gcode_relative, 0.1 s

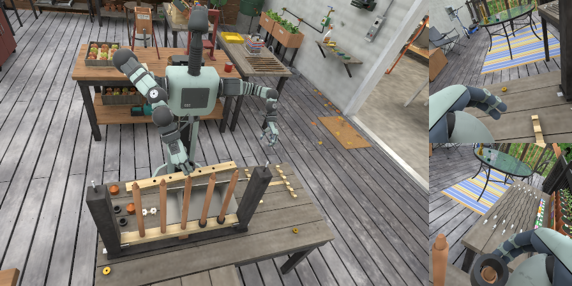R 594 -120 1168, -5 43 -90, 100 -5 -8, 35, tips 13 16 104, 20 64 105, 6 63 105, -8 36 47. L 302 401 959, 21 -45 -87, -90 -43 0, 53, tips 13 -6 105, 20 -72 105, 5 -72 105, -8 -33 55. Base. Camera 1131 -265 1814, -67 29 -68, 26 95 15

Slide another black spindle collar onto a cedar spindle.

T1 G91 G1 X6.7 Y-0.3 Z-1.9 A0.0 B0.0 C0.0 S20.3
T2 G91 G1 X0.0 Y0.0 Z0.0 A0.0 B0.0 C0.0 S53.6
